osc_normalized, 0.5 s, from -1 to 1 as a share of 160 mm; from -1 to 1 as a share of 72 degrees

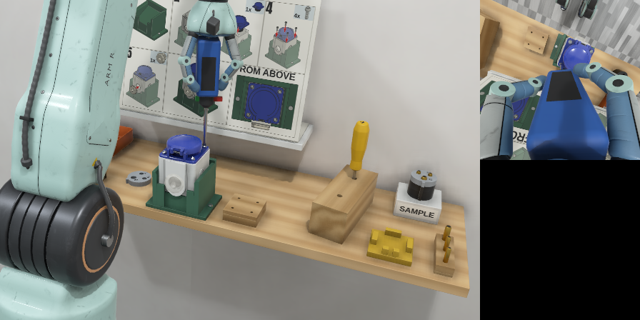R 431 -7 258, -11 -3 -99, 14 99 -4, 42, tips 0 -26 145, 38 7 146, -13 18 143. Base. Camera -474 -350 591, 85 26 -46, 32 -95 6

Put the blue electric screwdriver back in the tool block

[0.001, 0.006, 0.091, 0.001, 0.003, 0.070, 0.63, 0.000, 0.000, 0.000, 0.012, -0.017, 0.010, 0.021, 0.010, -0.009, 0.000, 0.000, 0.000]
